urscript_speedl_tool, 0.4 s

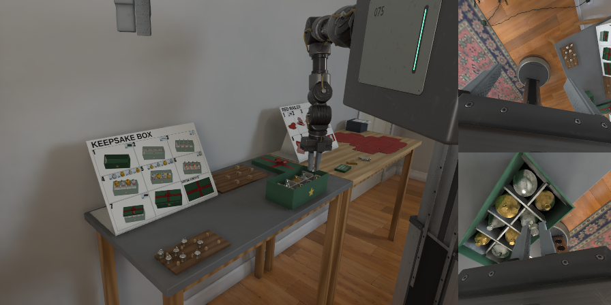R 343 434 1168, 0 100 0, 98 0 19, 16. L -126 -28 459, -1 100 0, -8 0 100, 110. Base. Camera 546, 1 31 95, 100 -3 0

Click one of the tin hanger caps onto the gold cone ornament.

speedl(in_tool([0.034, 0.054, 0.002, -0.01, 0.00, -0.06]), a=5) # right
rq_move(255) # right
speedl(in_tool([0.000, 0.001, 0.000, 0.00, 0.00, 0.00]), a=5) # left
rq_move(0) # left
set_base([0.000, 0.000, 0.000])
